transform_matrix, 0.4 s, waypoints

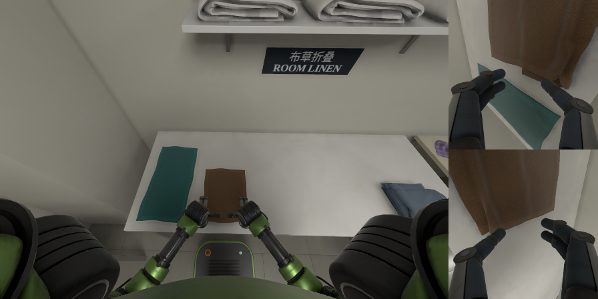R 339 -99 924, 62 0 -79, 79 0 62, 59, tips 0 -38 146, 12 37 147, -12 37 147. L 340 106 923, 62 -1 -78, -78 0 -62, 59, tips 0 39 146, 12 -37 147, -12 -37 146. Base. Head 0 55. Camera 102 0 1802, 57 0 -82, 0 -100 0
right matrix: 0.002 0.785 0.619 0.339 1.000 -0.003 0.001 -0.099 0.003 0.619 -0.785 0.924; gripper: 0.059; thumb: 0.000 -0.038 0.146; index: 0.012 0.037 0.147; middle: -0.012 0.037 0.147
left matrix: -0.008 -0.784 0.621 0.340 -1.000 0.002 -0.010 0.106 0.007 -0.621 -0.784 0.923; gripper: 0.059; thumb: 0.000 0.039 0.146; index: 0.012 -0.037 0.147; middle: -0.012 -0.037 0.146
base: 0.000 0.000 0.000
head: 0.001 0.958

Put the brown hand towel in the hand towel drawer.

right matrix: 0.007 0.849 0.528 0.419 1.000 -0.005 -0.005 -0.099 -0.002 0.528 -0.849 0.924; gripper: 0.071; thumb: 0.000 -0.045 0.146; index: 0.012 0.044 0.147; middle: -0.012 0.044 0.147
left matrix: -0.004 -0.848 0.530 0.420 -1.000 0.004 -0.001 0.106 -0.001 -0.530 -0.848 0.923; gripper: 0.071; thumb: 0.000 0.045 0.146; index: 0.012 -0.044 0.147; middle: -0.012 -0.044 0.146
head: -0.002 0.958
